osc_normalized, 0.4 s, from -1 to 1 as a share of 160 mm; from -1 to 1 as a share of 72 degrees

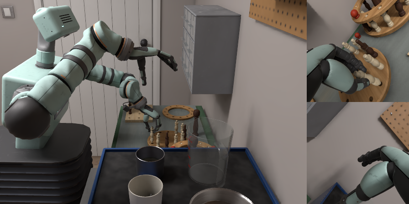R 496 -236 444, 43 8 -90, 88 17 43, 81, tips 13 -10 103, 18 89 104, 3 90 105. L 472 57 100, 0 0 -100, -99 14 0, 9, tips 13 -28 104, 20 -50 105, 6 -50 105. Base. Camera 484 -1071 710, -1 92 -39, 100 1 0

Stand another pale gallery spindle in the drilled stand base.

[0.001, -0.003, -0.001, 0.000, 0.000, 0.000, -1.00, 0.000, 0.000, 0.000, 0.000, 0.000, 0.000, 0.000, 0.000, 0.000, 0.009, 0.008, -0.045, 0.000, 0.000, 0.000, 1.00, 0.000, 0.000, 0.000, 0.001, -0.008, 0.005, 0.000, 0.000, 0.000, 0.000, 0.000, 0.000]
